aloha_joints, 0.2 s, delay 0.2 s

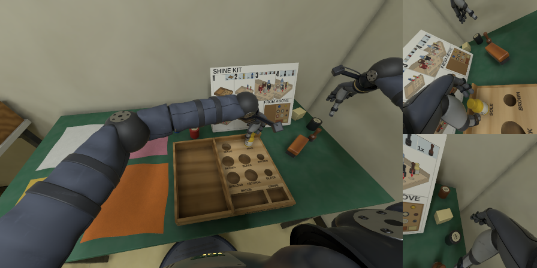R joints 35 84 -26 80 -116 68 -146, 500 -670 162, 0 1 -100, 77 -64 0, 96, tips 15 -12 123, 21 106 124, 4 106 125, -13 107 122, -28 104 102. L joints 84 -19 -91 66 66 -55 30, 466 -304 101, 1 0 -100, -50 87 -1, 44, tips 15 -17 124, 24 -76 125, 6 -76 126, -10 -41 64, -22 -39 58. Torso joints 636. Base. Head -12 49. Camera 127 -17 545, 65 -14 -75, -21 -98 0
[1.470, -0.324, -1.586, 1.151, 1.154, -0.966, 0.531, 0.46, 0.015, -0.017, 0.124, 0.024, -0.076, 0.125, 0.006, -0.076, 0.126, -0.010, -0.041, 0.064, -0.022, -0.039, 0.058, 0.619, 1.469, -0.448, 1.388, -2.031, 1.180, -2.542, 1.00, 0.015, -0.012, 0.123, 0.021, 0.106, 0.124, 0.004, 0.106, 0.125, -0.013, 0.107, 0.122, -0.028, 0.104, 0.102, 0.636, 0.000, 0.000, 0.000, -0.210, 0.847]

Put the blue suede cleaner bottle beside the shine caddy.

[1.480, -0.325, -1.575, 1.152, 1.162, -0.976, 0.528, 0.46, 0.015, -0.017, 0.124, 0.024, -0.076, 0.125, 0.006, -0.076, 0.125, -0.010, -0.040, 0.066, -0.021, -0.039, 0.059, 0.618, 1.470, -0.448, 1.389, -2.031, 1.180, -2.542, 1.00, 0.015, -0.012, 0.123, 0.021, 0.106, 0.124, 0.004, 0.106, 0.125, -0.013, 0.107, 0.122, -0.028, 0.104, 0.102, 0.636, 0.000, 0.000, 0.000, -0.210, 0.847]
